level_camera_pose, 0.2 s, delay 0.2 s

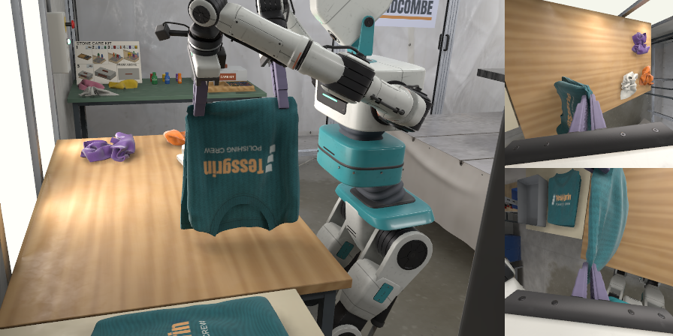R 79 255 1164, 13 89 -44, -24 46 85, 7. L -116 254 1101, -13 87 47, -24 -49 84, 7. Base. Camera 606, 1 34 94, 100 -3 0
R520564541513589456476546585007 L471564525487587547476451584007 B500500500

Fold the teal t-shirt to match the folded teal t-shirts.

R520564541513589455476546585005 L471563525487587547477451584005
